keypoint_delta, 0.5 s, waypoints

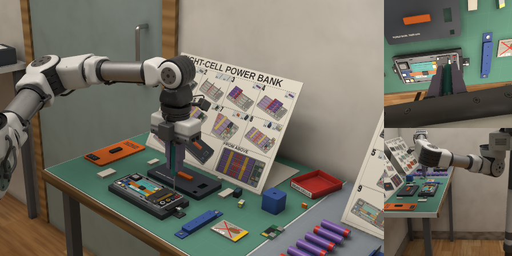R -23 514 1024, 0 100 0, 81 0 -59, 14. Base. Camera 1466, 1 38 92, 100 -3 0

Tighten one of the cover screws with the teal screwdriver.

R500496499523500501478500502 B500500500
